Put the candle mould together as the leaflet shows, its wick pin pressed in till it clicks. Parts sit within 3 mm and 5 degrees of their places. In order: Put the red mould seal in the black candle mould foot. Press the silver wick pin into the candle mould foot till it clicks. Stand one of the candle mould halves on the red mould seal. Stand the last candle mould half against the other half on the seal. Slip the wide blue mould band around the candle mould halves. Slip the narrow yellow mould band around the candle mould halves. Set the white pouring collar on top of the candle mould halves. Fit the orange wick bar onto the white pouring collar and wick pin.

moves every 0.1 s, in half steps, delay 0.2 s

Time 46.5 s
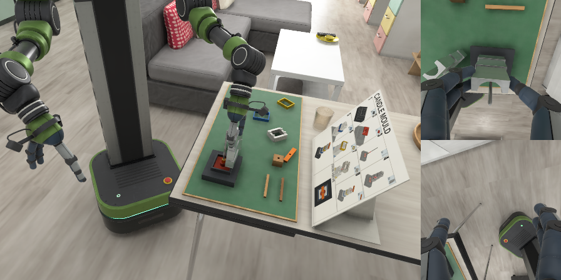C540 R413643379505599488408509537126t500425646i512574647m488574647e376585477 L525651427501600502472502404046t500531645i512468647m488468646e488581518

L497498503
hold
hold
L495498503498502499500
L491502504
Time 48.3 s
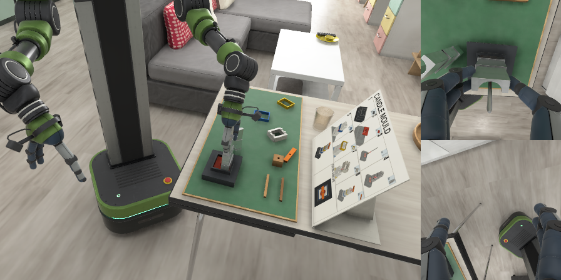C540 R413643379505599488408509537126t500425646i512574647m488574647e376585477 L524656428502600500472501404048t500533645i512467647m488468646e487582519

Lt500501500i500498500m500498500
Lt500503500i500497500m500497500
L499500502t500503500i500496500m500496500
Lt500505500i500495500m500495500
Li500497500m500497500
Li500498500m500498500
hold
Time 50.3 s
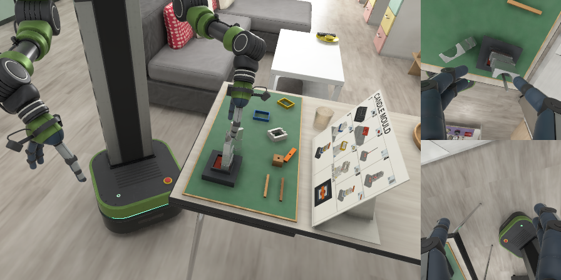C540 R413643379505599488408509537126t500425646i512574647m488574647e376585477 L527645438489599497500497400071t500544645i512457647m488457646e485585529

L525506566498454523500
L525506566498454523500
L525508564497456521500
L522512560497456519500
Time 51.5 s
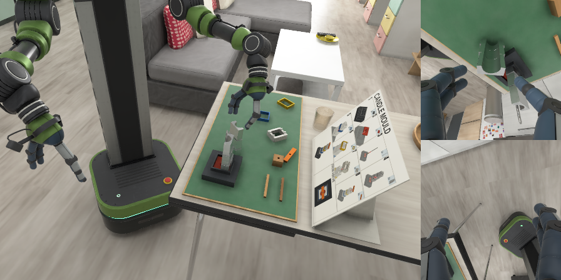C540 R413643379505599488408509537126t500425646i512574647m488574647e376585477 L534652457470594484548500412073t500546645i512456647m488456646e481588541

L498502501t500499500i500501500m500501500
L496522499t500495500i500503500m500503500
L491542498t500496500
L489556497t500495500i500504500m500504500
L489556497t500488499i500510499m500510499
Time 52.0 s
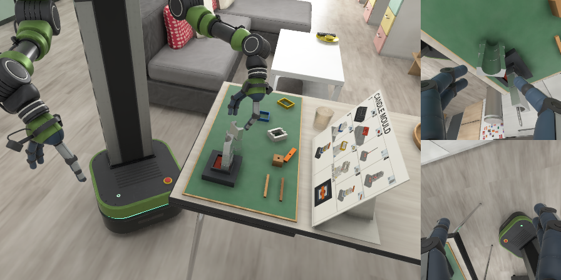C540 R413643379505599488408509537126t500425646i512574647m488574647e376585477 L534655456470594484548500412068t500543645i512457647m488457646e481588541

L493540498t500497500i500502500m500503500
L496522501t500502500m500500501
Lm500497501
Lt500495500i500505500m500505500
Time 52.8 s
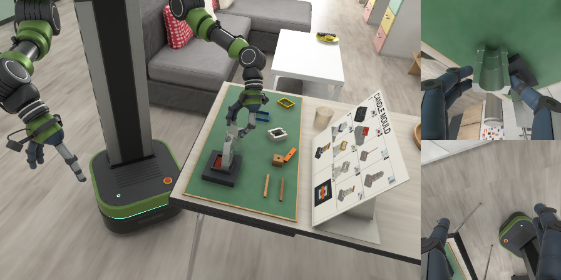C540 R413643379505599488408509537126t500425646i512574647m488574647e376585477 L532663456470594484548500412049t500534645i512467647m488468647e481588540

Lt500485497i500511498m500512498
Lt500477493i500518496m500518496
Lt500476493i500518496m500518496
L500496500i500518496m500519495
L500482500i500519496
L500466500
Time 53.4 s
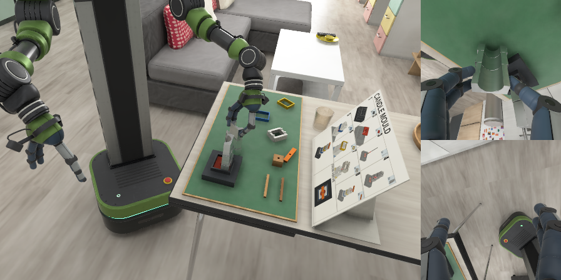C540 R413643379505599488408509537126t500425646i512574647m488574647e376585477 L532663456470594484548500412046t500532645i512468646m488468646e481588540

L499456502
L499454502
L499466502
hold
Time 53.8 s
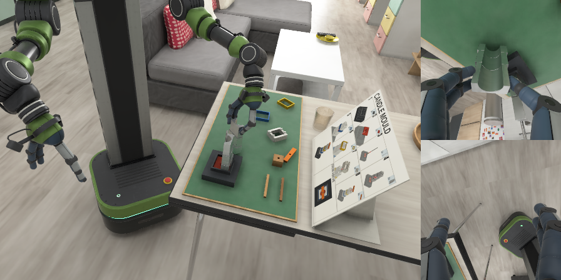C540 R413643379505599488408509537126t500425646i512574647m488574647e376585477 L532658456470594484548500412046t500532645i512468646m488468646e480588541

hold
hold
hold
L481494505500508500500
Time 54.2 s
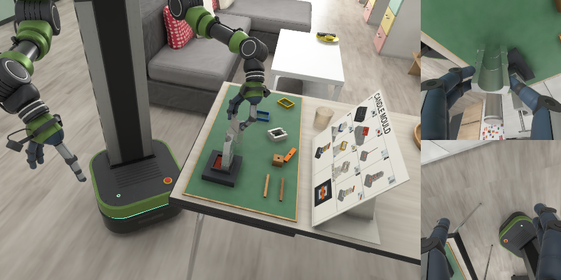C540 R413643379505599488408509537126t500425646i512574647m488574647e376585477 L532656456470594484548500412046t500532645i512468646m488468646e480588541

L460492506500518500500
L434488507500530500500
L414486504500540500500
L402482497500546500500
L398480483500550500500
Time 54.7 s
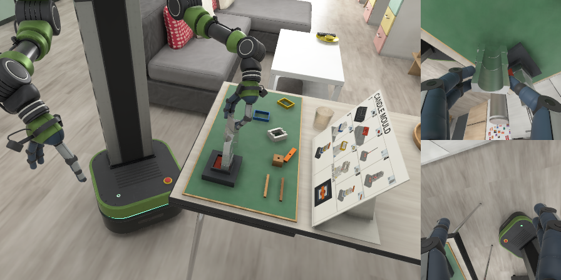C540 R413643379505599488408509537126t500425646i512574647m488574647e376585477 L526655456469594487539500408046t500532645i512468646m488468646e477588543

L419476457501550502500
L445478432501550502500
L480478408501550502500
L507480399501552502500
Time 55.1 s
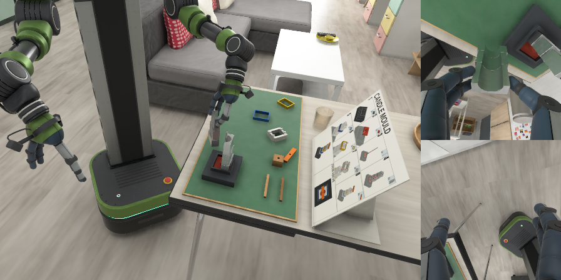C540 R413643379505599488408509537126t500425646i512574647m488574647e376585477 L510652451467594498509501400046t500532645i512468646m488468646e478588540

L527482398500550500500
L536486408500546500500
L540498432500534500500
L539510459500520500500
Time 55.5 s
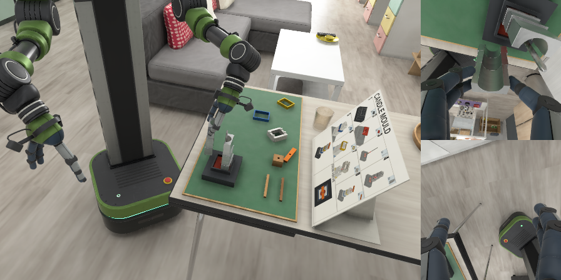C540 R413643379505599488408509537126t500425646i512574647m488574647e376585477 L512650435467594508481502402046t500532645i512468646m488468646e489582520

L528512482
L517506495
hold
hold
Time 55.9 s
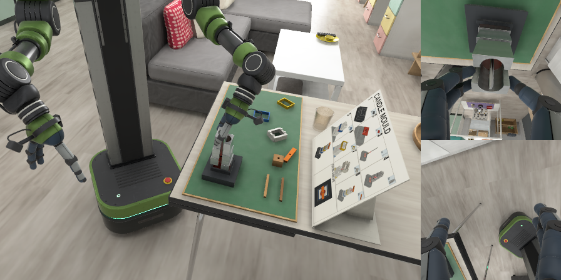C540 R413643379505599488408509537126t500425646i512574647m488574647e376586477 L518652429468594511472502404046t500532645i512468646m488468646e495576511

hold
hold
L502500501
L504504501
L504508501499500498500
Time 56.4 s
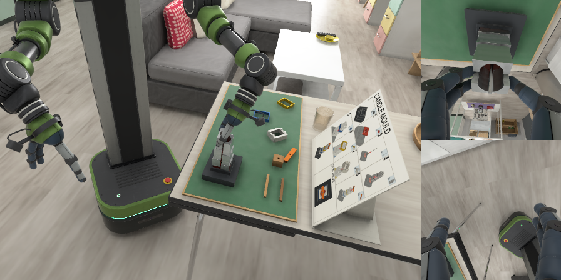C540 R413643379505599488408509537126t500425646i512574647m488574647e376585477 L518652429468594511472502404046t500532645i512468646m488468646e496576511

L504508499
L502508499
L500508500
L501512502
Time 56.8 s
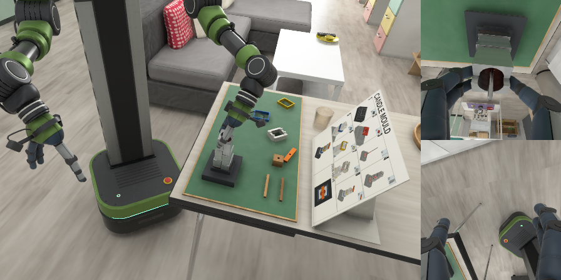C540 R413643379505599488408509537126t500425646i512574647m488574647e376585477 L519653429468594511472502404046t500531645i512468646m488468646e496575510

L501512502
L501510502
hold
hold
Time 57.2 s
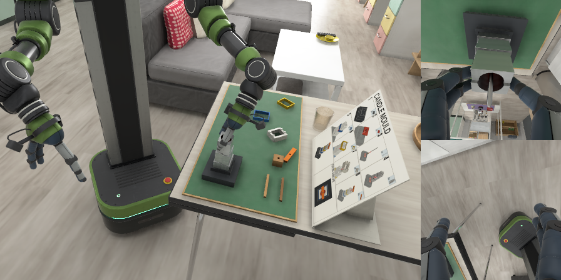C540 R413643379505599488408509537126t500425646i512574647m488574647e376585477 L519656429469594511472502404046t500531645i512468646m488468646e497574509

hold
L499500502t500484496i500515497m500515497
Lt500494499i500505499m500505499
Lt500501500i500499500m500499500
Lt500502500i500498500m500498500
Lt500503500i500497500m500497500
Lt500504500i500496500m500496500
Lt500505500i500496500m500496500
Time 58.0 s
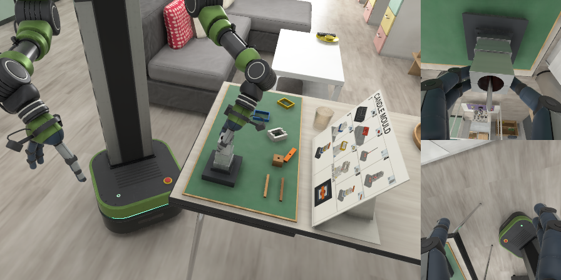C540 R413643379505599488408509537126t500425646i512574647m488574647e376585477 L519656429469594511472502404052t500534645i512465646m488465647e497574509

hold
Lt500503501
hold
L499494502t500502500i500498500m500498500
L502478501t500501500
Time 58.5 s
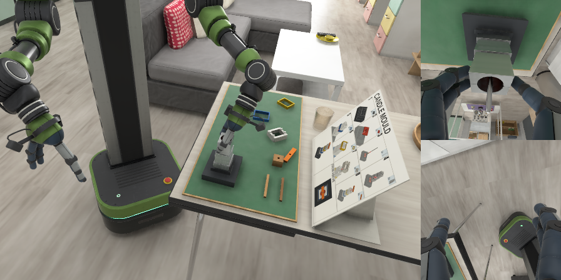C540 R413643379505599488408509537126t500425646i512574647m488574647e376585477 L519656429469594511472502404060t500539645i512462646m488462646e497574509

L506456500t500502500i500497500m500497500
L508438500499502498500t500502500
L509432504497504495500t500502500
L505446511494514485500
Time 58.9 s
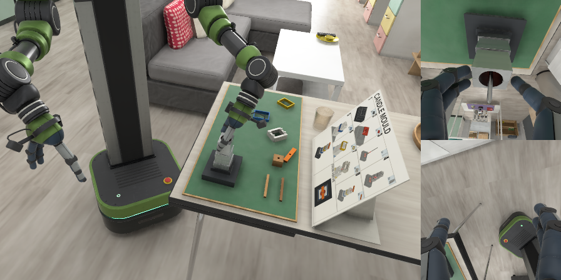C540 R413643379505599488408509537126t500425646i512574647m488574647e376585477 L520651429469594511472502404064t500541645i512460646m488460646e496575510

L502468522492522477500
L496486532488528470500
L495496536487532466500t500501500i500499500m500499500
L494500539487532464500
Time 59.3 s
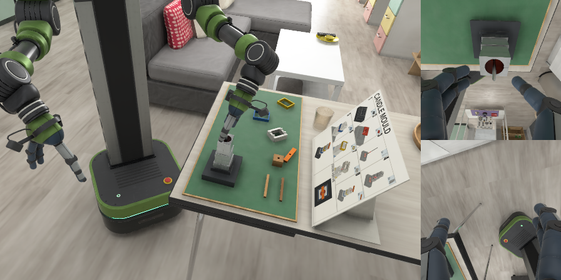C540 R413643379505599488408509537126t500425646i512574647m488574647e376585477 L521645431480598509463501407066t500542645i512459646m488459646e492579516

L494500541486534462500
L497502542486534462500
L497502542486534462500i500499500m500499500
L497502542491536465500
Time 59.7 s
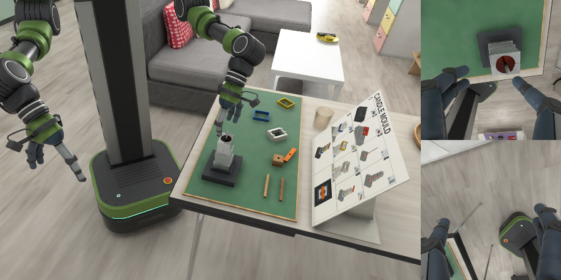C540 R413643379505599488408509537126t500425646i512574647m488574647e376585477 L521645438505600502445504417067t500543645i512459646m488459646e485584525

L497502544495536464500
L498502546497538466500
L498504546499538465500t500501500i500499500m500499500
L498504548500538467500
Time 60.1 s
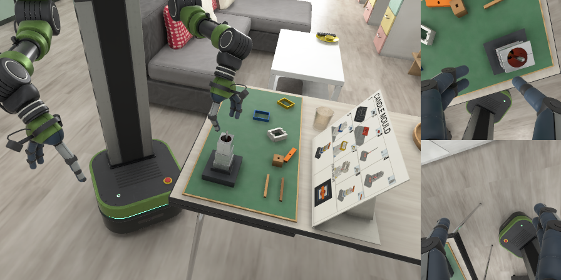C540 R413643379505599488408509537126t500425646i512574647m488574647e376585477 L521645445524597495431514429067t500543645i512458646m488458646e479587535

L498504548502538467500
L501504549502540467500
L501504549502540467500t500501500i500499500m500499500
L503504551504540468500
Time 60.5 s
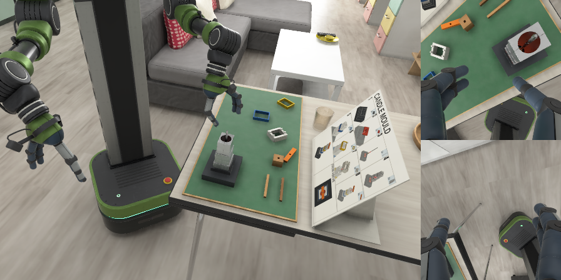C540 R413643379505599488408509537126t500425646i512574647m488574647e376585477 L521646452540591488421528446069t500543645i512458646m488458646e473589544

L503504551508540469500
L503502551508540469500
L503502551510540468500t500501500
L505504552510540468500
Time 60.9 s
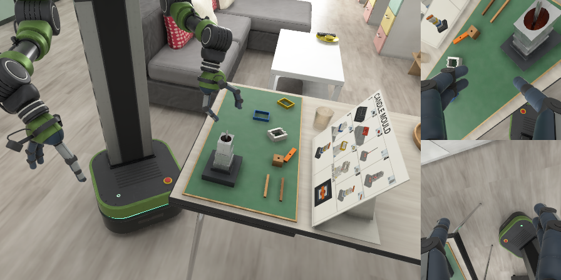C540 R413643379505599488408509537126t500425646i512574647m488574647e376585477 L522647459551584482417542463070t500544645i512457646m488457646e469589553

L506502554511542470500
L508502556513542472500
L510502555516540473500i500499500m500499500
L512502555516540473500
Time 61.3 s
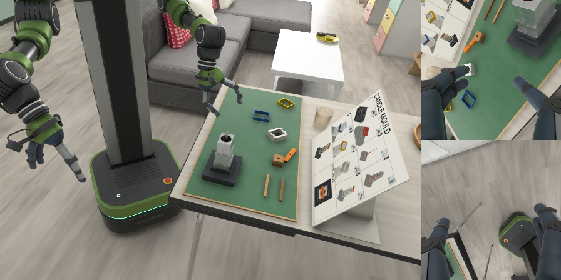C540 R413643379505599488408509537126t500425646i512574647m488574647e376585477 L523647467559576474419557486070t500545645i512457646m488457646e465589561

L515502556518540473500
L517502558518540475500
L519502557520540474500t500501500i500499500m500499500
L521506558523540477500
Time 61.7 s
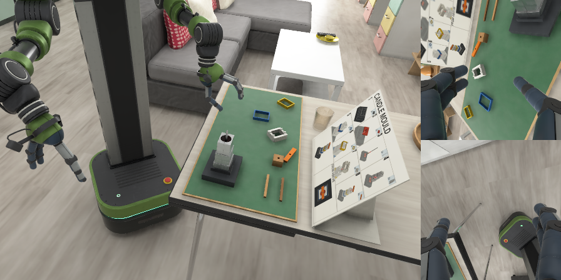C540 R413643379505599488408509537126t500425646i512574647m488574647e376585477 L526647477563569466430570512071t500545645i512457646m488456646e460587568

L525508557527538478500
L529512555528538480500
L533516554530538482500t500501500i500499500m500499500
L534520551531538484500
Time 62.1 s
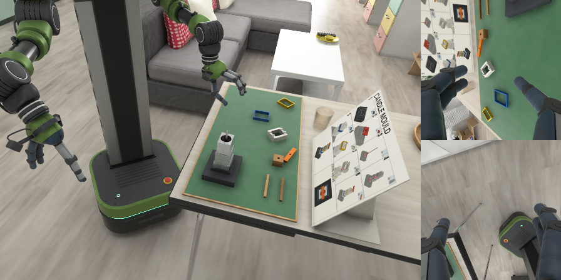C540 R413643379505599488408509537126t500425646i512574647m488574647e376585477 L529648484563567462442574534072t500545645i512456646m488456646e456586571

L537522548534538487500
L537524546534536489500
L538526544535536493500
L540528541536536495500
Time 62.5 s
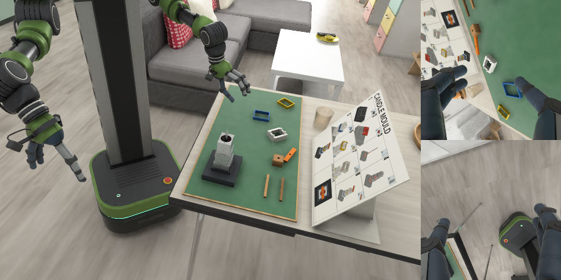C540 R413643379505599488408509537126t500425646i512574647m488574647e376585477 L535652492560569460458570558074t500546645i512455646m488455646e454586570

L541530539536536497500
L543530536537536499500
L542530534538534503500
L542530533536534505500
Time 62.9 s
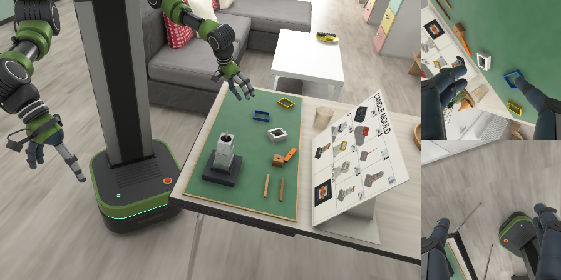C540 R413643379505599488408509537126t500425646i512574647m488574647e376585477 L543658499553577463476555580074t500546645i512455646m488455646e456587565

L541530531537534507500
L541530529537534509500
L540532527538534511500
L540530525537532515500
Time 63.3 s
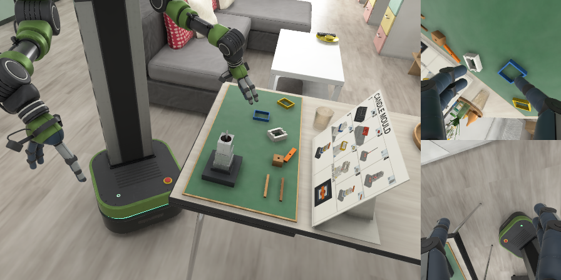C540 R413643379505599488408509537126t500425646i512574647m488574647e376585477 L548662503544584469489539591074t500546645i512455646m488455646e461589559

L537530523536532518500
L537528521536532520500
L536528520536532520500
L533530516534530520500
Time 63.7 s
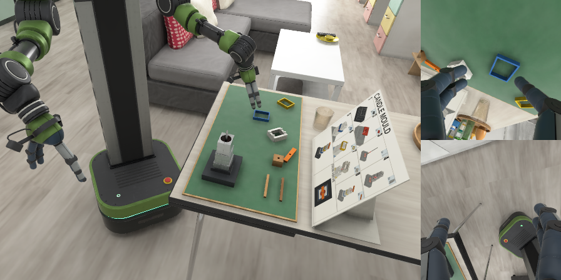C540 R413643379505599488408509537126t500425646i512574647m488574647e376585477 L554668507531593480504519598074t500546645i512455646m488455646e470589551

L528534513532528519500
L520540511524520514500
L513544509515512509500
L506534507507506504500
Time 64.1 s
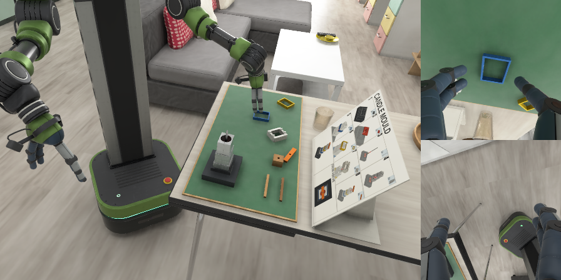C540 R413643379505599488408509537126t500425646i512574647m488574647e376585477 L559674510519598493519503598074t500546645i512455646m488455646e480588544

hold
hold
hold
hold
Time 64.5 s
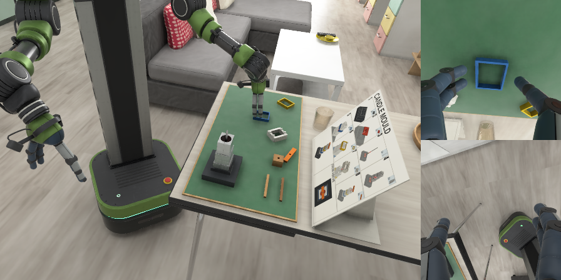C540 R413643379505599488408509537126t500425646i512574647m488574647e376585477 L560678510517599496521500598074t500546645i512455646m488455646e483588542

L500514500t500499500i500501500m500501500
L498526499t500496500i500503500m500503500
L498534501501500498500t500495500i500504500m500504500
L498532501t500497500i500503500m500503500
L499522502t500495500i500505500m500505500
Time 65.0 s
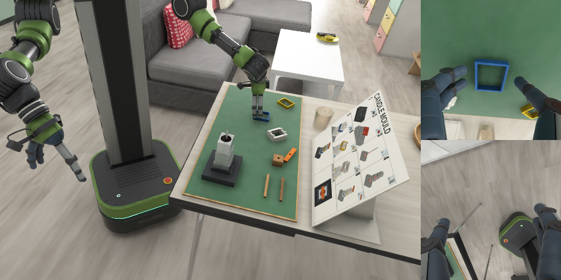C540 R413643379505599488408509537126t500425646i512574647m488574647e376585477 L560681510517598496521500598069t500543645i512457646m488457646e484587541

Lt500501500i500501500m500501500
L498504501t500501500
Lt500496500i500504500m500504500
Lt500489500i500510500m500510500
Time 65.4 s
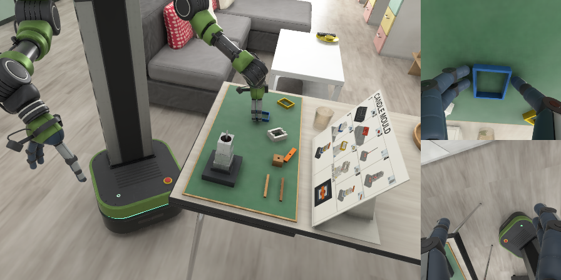C540 R413643379505599488408509537126t500425646i512574647m488574647e376585477 L560684510518598497521499598064t500541645i512460646m488460646e486587540

L499502502t500496500i500503500m500503500
Lt500491498i500510499m500507499
Lt500486497i500513499m500512498
Lt500484497i500514499m500513498
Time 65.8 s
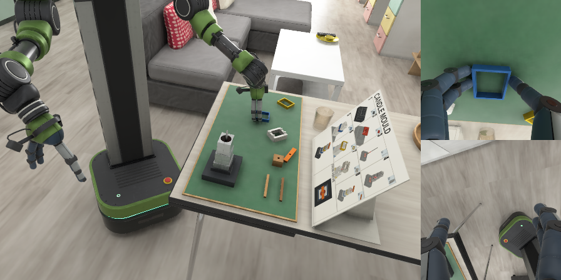C540 R413643379505599488408509537126t500425646i512574647m488574647e376585477 L560684510518598496521500598056t500536645i512463646m488464647e486587540

L499498504t500485497i500514499m500515498
L499486504t500485497i500514498
L499470504m500515497
L499458502500500500500
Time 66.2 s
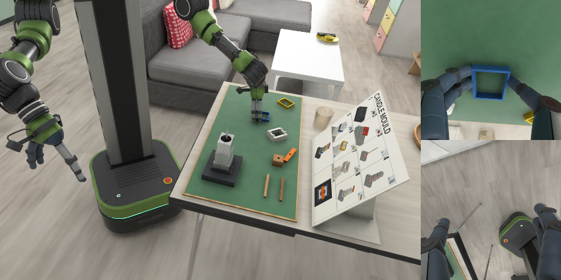C540 R413643379505599488408509537126t500425646i512574647m488574647e376585477 L560684510518598496521500598052t500533645i512465646m488465646e485587540

L498458501
L498470501
hold
hold
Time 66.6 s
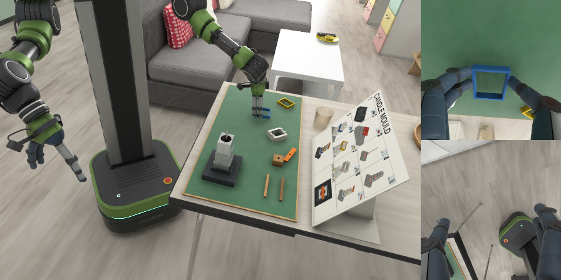C540 R413643379505599488408509537126t500425646i512574647m488574647e376585477 L560678510518598497521500598051t500534645i512465646m488466646e483588542

hold
hold
L494482493500508500500
L490466484500518500500
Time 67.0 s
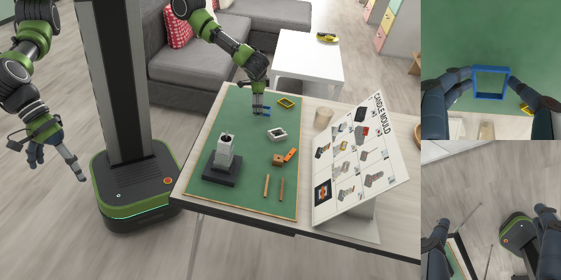C540 R413643379505599488408509537126t500425646i512574647m488574647e376585477 L560677510517598497521500598051t500534645i512465646m488466646e483588542

L482444472500530500500
L477430460500538500500
L473418451500544500500
L472416447500548500500
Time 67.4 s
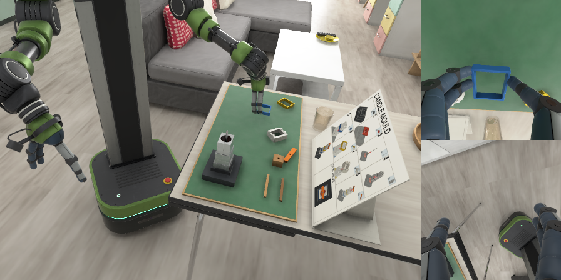C540 R413643379505599488408509537126t500425646i512574647m488574647e376585477 L558670506517598494534499594051t500534645i512465646m488466646e478589545

L471414444500548500500
L470416440499550502500
L469418438499550502500
L467420436501550502500
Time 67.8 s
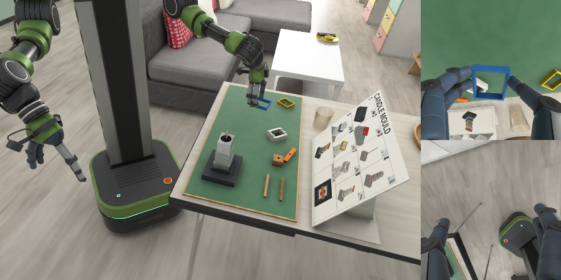C540 R413643379505599488408509537126t500425646i512574647m488574647e376585477 L553656497515598490558499582051t500534645i512465646m488466646e474589548

L466424432500550500500
L462428427500548500500
L461438423498548501500
L458448418498548501500
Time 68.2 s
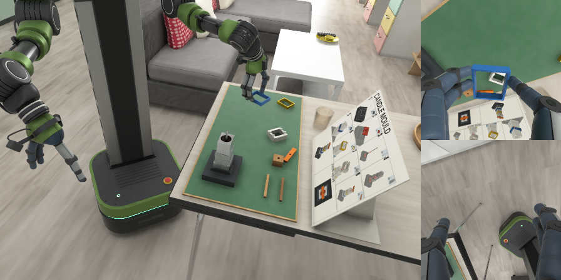C540 R413643379505599488408509537126t500425646i512574647m488574647e376585477 L548645487511599488576500565051t500534645i512465646m488466646e473589548

L456464412499550502500
L455478408499550502500
L453488407501550502500
L452494405498550501500
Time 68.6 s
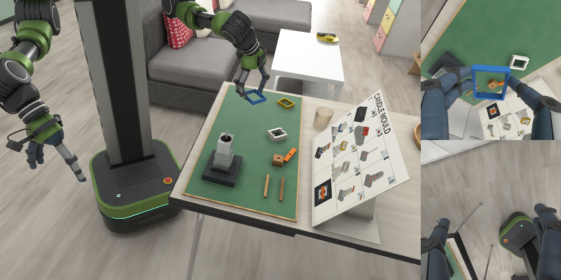C540 R413643379505599488408509537126t500425646i512574647m488574647e376585477 L542638473507599485591500542051t500534645i512465646m488466646e474589545

L452496405498550501500
L452498405498550501500
L452498403498550501500
L452498403498548501500
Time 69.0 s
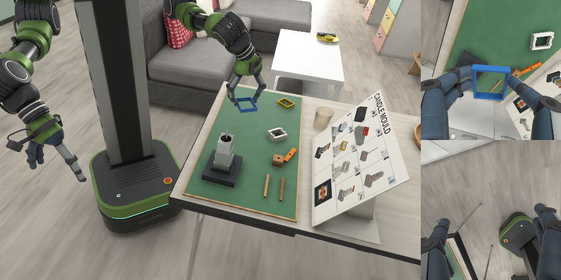C540 R413643379505599488408509537126t500425646i512574647m488574647e376585477 L534637457502599484599500515051t500534645i512465646m488466646e476588539

L452498403498548501500
L453502407498548501500
L462518425499542502500
L472538447499532502500
